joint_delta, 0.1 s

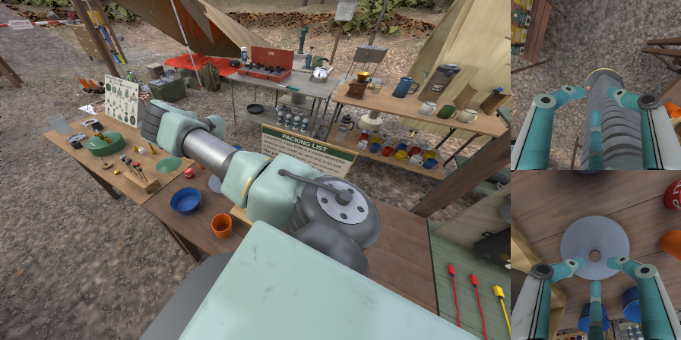R joints 95 3 125 77 57 67 136, 501 -480 90, 0 0 -100, 66 -75 0, 39, tips 0 -28 146, 23 14 147, -24 14 146. L joints 120 68 -93 124 -114 131 -19, 353 330 383, 0 0 -100, 86 -50 0, 40, tips 0 28 147, 24 -14 147, -24 -14 147. Torso joints 415. Base. Head -59 45. Camera 68 -69 672, 36 -61 -71, -86 -51 0

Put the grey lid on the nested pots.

R478504505491524484499501t500500500i500500500m500500500 L500500500500500500500501t500500500i500499501m500500500 B500500500
